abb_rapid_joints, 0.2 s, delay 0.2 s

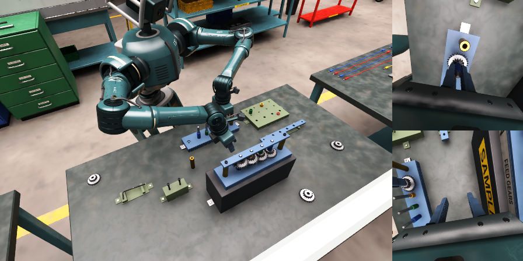R joints 108 44 -117 101 -77 54 -8, 502 -152 118, 17 29 -94, 87 -50 0, 46. L joints 94 15 -103 101 -89 78 -36, 397 1 74, 1 1 -100, 85 -52 0, 15. Torso joints 413. Base. Camera 722 -667 779, -41 56 -72, 84 54 -6
T_ROB_R: MoveAbsJ [108.4,43.8,-117.4,101.3,-76.6,54.2,-8.4], vmax, fine, tool0;
T_ROB_R: g_MoveTo 45.9;
T_ROB_L: MoveAbsJ [93.9,15.0,-102.7,101.2,-88.9,78.4,-35.7], vmax, fine, tool0;
T_ROB_L: g_MoveTo 15.1;
Set_torso [413.4];
Set_base [0.0,0.0,0.0];

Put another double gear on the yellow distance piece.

T_ROB_L: MoveAbsJ [94.1,15.0,-102.6,101.3,-88.7,78.5,-35.7], vmax, fine, tool0;
T_ROB_L: g_MoveTo 30.1;
Set_base [-0.1,0.1,0.0];
